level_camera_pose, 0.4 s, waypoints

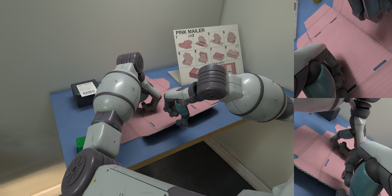R 101 491 613, -3 100 6, -53 -7 85, 0, tips 25 24 134, 29 40 104, 8 42 103. L -8 550 729, -25 97 -8, -88 -26 -41, 0, tips 21 -26 130, 29 -40 104, 9 -44 104. Base. Camera 541, 0 54 84, 100 0 0
R525623403497600506447493585000t500500500i500500500m500500500 L498637432475597492412474459000t500500500i500500500m500500500 B500500500

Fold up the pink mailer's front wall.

R534633402494599512454487588000t499501499m500500499 L498641432476596490412474460000t503501504i500499500m500499501
